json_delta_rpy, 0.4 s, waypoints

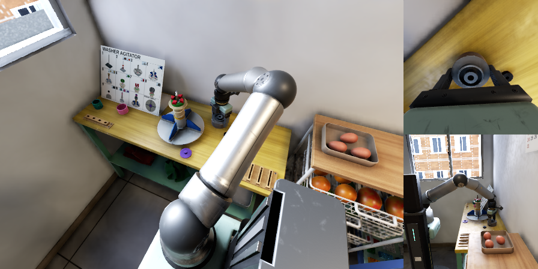R 142 -566 26, 0 0 -100, -87 50 0, 83. Camera -37 80 712, 25 -58 -77, -92 -40 0

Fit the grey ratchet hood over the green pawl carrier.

{"arm": {"position": {"x": 1.1, "y": 1.0, "z": 28.6}, "grip": 0.69}}
